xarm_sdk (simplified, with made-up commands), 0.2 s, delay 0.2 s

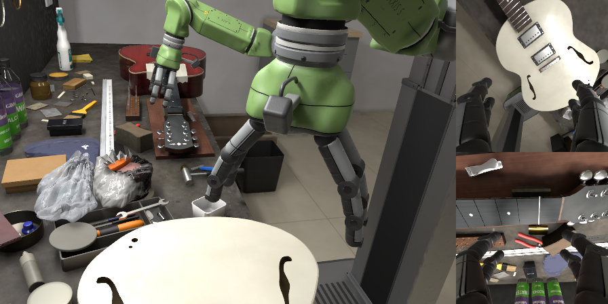R 617 -316 122, 27 0 -96, 2 100 1, 100, tips 18 -59 147, 18 57 146, -18 58 147, -18 -58 147. L 537 485 267, 0 0 -100, 79 -61 0, 126, tips 18 74 147, 18 -74 147, -18 -74 147, -18 74 147. Camera 684 794 486, -23 -87 -44, -97 22 6
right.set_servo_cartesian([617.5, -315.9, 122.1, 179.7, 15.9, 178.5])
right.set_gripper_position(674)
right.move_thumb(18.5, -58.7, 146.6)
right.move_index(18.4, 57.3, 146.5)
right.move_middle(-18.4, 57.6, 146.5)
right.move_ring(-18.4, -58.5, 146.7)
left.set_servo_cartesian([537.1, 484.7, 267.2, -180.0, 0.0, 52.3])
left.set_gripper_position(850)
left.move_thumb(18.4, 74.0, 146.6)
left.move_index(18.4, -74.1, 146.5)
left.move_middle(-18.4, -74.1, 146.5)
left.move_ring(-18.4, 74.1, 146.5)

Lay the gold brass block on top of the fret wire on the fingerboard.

right.set_servo_cartesian([657.8, -325.3, 92.0, 179.8, 18.7, 175.3])
right.set_gripper_position(543)
right.move_thumb(18.4, -48.7, 146.8)
right.move_index(18.4, 45.2, 146.7)
right.move_middle(-18.4, 46.0, 146.7)
right.move_ring(-18.4, -47.7, 146.9)
left.set_servo_cartesian([536.9, 484.7, 267.2, -180.0, 0.0, 52.4])
